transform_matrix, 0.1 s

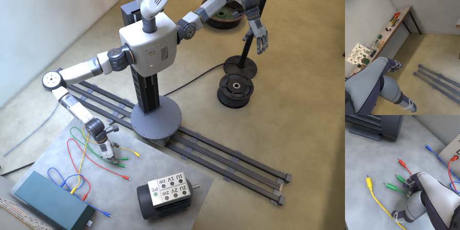R 416 -462 35, -3 36 -93, 86 -46 -21, 48, tips 15 4 123, 15 89 124, 7 44 74, -10 40 66, -21 39 59. L 429 401 388, 0 0 -100, -100 0 0, 96, tips 15 12 123, 21 -106 124, 4 -106 125, -13 -107 122, -28 -104 102. Base. Camera 1029 -493 1289, -44 29 -85, 55 83 -1
right matrix: 0.502 0.865 -0.030 0.416 0.812 -0.459 0.360 -0.462 0.298 -0.205 -0.932 0.035; gripper: 0.048; thumb: 0.015 0.004 0.123; index: 0.015 0.089 0.124; middle: 0.007 0.044 0.074; ring: -0.010 0.040 0.066; little: -0.021 0.039 0.059
left matrix: 0.000 -1.000 0.000 0.429 -1.000 0.000 0.000 0.401 0.000 0.000 -1.000 0.388; gripper: 0.096; thumb: 0.015 0.012 0.123; index: 0.021 -0.106 0.124; middle: 0.004 -0.106 0.125; ring: -0.013 -0.107 0.122; little: -0.028 -0.104 0.102
base: 0.000 0.000 0.000

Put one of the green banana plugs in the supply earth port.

right matrix: 0.500 0.865 -0.030 0.420 0.813 -0.458 0.360 -0.466 0.298 -0.204 -0.933 0.024; ring: -0.010 0.040 0.065; little: -0.022 0.039 0.059
left matrix: 0.000 -1.000 0.000 0.429 -1.000 0.000 0.000 0.401 0.000 0.000 -1.000 0.387
